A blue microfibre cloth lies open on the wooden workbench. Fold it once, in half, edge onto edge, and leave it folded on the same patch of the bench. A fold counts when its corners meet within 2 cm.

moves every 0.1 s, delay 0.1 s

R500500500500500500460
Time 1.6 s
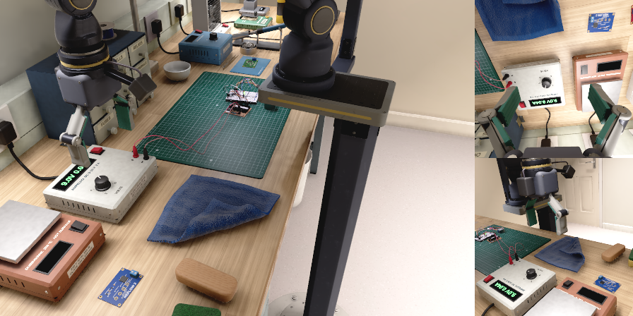C536 R448589378500600500459500409096e493494425

R505500501500499500460
R513501503500496500460
R523502504500493500500
R532504506500490500500
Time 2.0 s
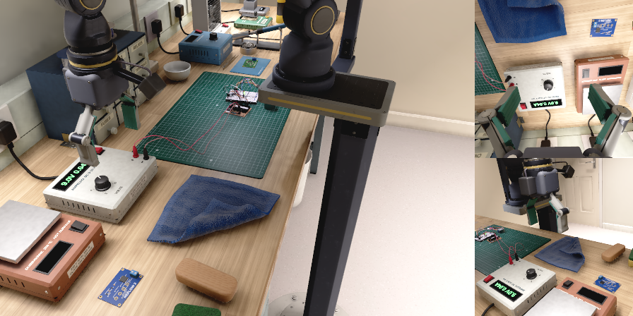C536 R452589379500600500463500407095e494493425

R539505508500487500460
R545507510500484500460
R546509510500482499460
R544511509500481499465
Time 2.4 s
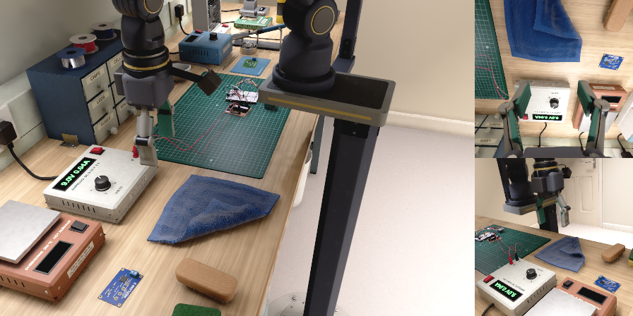C536 R470592382499600500484500401065e503488429

R538513508500481500500
R532514507501480500500
R525516505501480499500
R519518503500480499500
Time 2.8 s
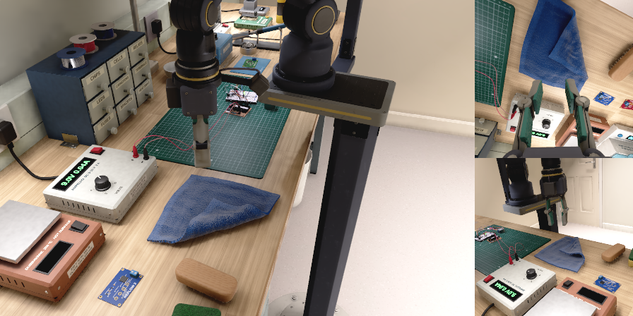C536 R486598386499600500514500401035e509485430

R512517502500483499500
R506514501500486500500
R502508501500491500500
hold
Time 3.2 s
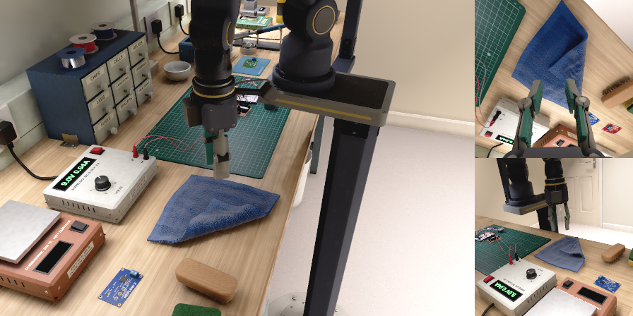C536 R490605386500600500537500407035e506487427

R500500500
hold
hold
R499505500
R497511501
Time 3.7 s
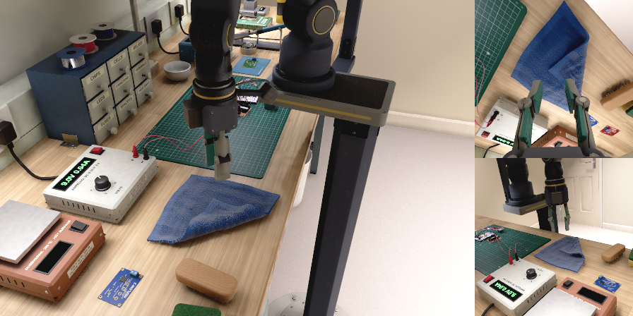C536 R490605386500600500538500408035e505487427

R496519502500499500500
R495527503e477515488
R496531502e473519487
R497531501e476520485
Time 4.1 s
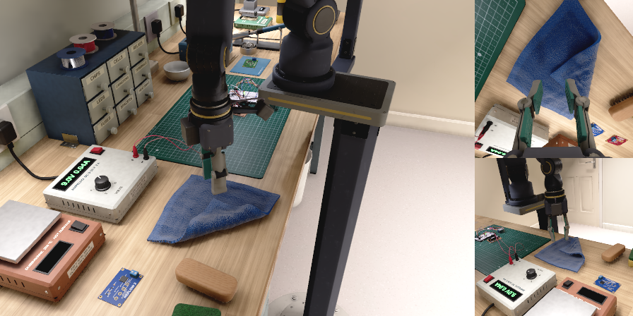C536 R488615387500600500539500408035e499491423

R498526500500499500500e483517486
R499518500e490512489
R500510500e496506493
Re499502497
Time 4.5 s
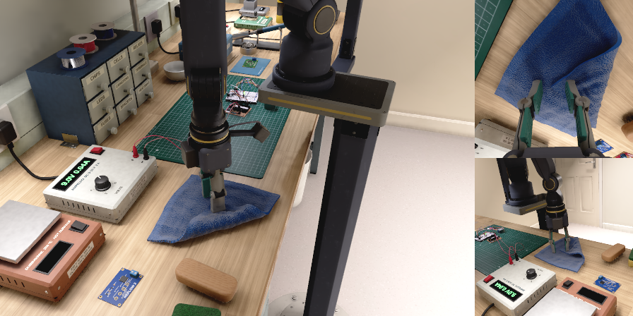C536 R488625387500600500540500408034e490499417

hold
hold
hold
R500501501500500500490
R500501501500500500490e498501501
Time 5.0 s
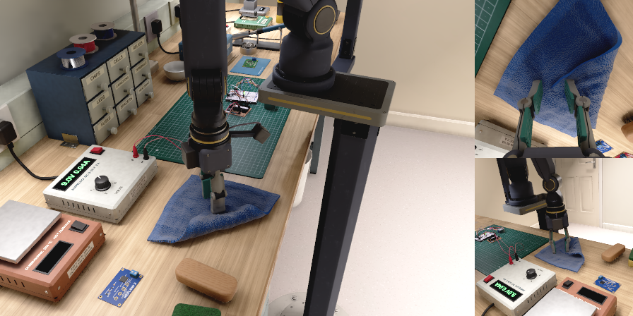C536 R488625387500600500540500408035e490499417

R500501500501500500490e498501501
Re499501499
R500501501501501501490
R500501502500501501490
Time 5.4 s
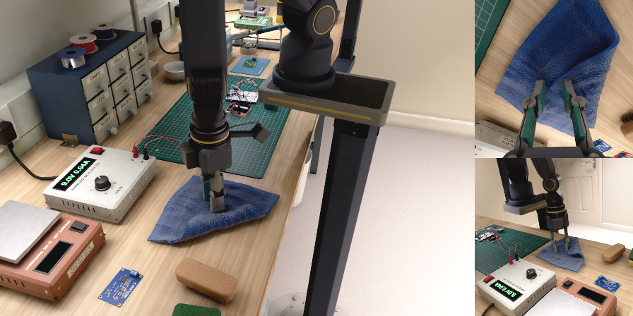C536 R488625387500600500540499408024e489499417

R500501502500500500490
R500501501501500500492
hold
R500501501501500500497
